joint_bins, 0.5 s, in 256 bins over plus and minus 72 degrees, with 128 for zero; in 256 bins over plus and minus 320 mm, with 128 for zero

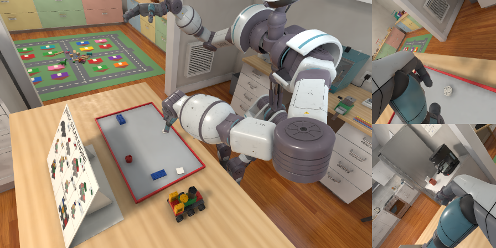R joints 17 60 31 127 -108 51 -90, 628 -411 457, 53 81 -25, 82 -57 -9, 119, tips 21 -14 152, 30 130 154, 6 130 155. L joints 113 49 -110 117 102 -36 -55, 574 44 108, 24 -8 -97, 30 95 -1, 23, tips 24 -28 133, 25 -89 135, 9 -54 93. Torso joints 487. Base. Camera 766 741 783, -29 -68 -67, -95 30 10

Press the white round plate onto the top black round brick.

128 128 128 128 128 128 128 255 128 128 128 128 128 128 128 128 128 119 115 123 118 119 136 131 51 128 128 128 128 128 128 128 128 128 128 128 128 128
